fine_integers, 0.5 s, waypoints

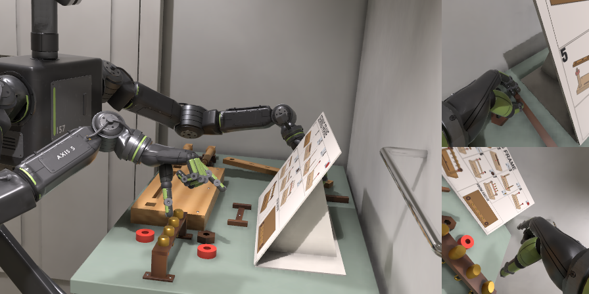R 502 -150 148, 54 -8 -84, 74 52 43, 72, tips 15 -12 123, 15 105 124, 6 43 75, -10 40 66, -22 39 60. L 615 395 38, 1 -39 -92, -100 -3 -1, 23, tips 15 -28 124, 24 -66 126, 6 -66 125, -10 -40 66, -22 -39 60. Base. Camera 923 -1158 547, -34 91 -25, 93 36 7
50185,-14961,14824,12959,22380,2792,7153,1509,-1230,12298,1507,10523,12381,609,4324,7457,-987,4009,6643,-2162,3876,5953,61461,39499,3776,20323,-19838,4130,2313,1519,-2797,12445,2363,-6595,12555,604,-6625,12538,-965,-4049,6615,-2163,-3851,5980,0,0,0

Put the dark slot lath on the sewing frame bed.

50246,-14931,14792,12935,22358,2802,7138,1492,-1200,12307,1585,10571,12420,611,4322,7446,-971,4069,6621,-2134,3949,5972,61447,39416,3561,20345,-19841,4151,1135,1529,-3453,12390,2363,-6000,12481,602,-6082,12464,-966,-4057,6515,-2155,-3883,5977,-24,-16,0
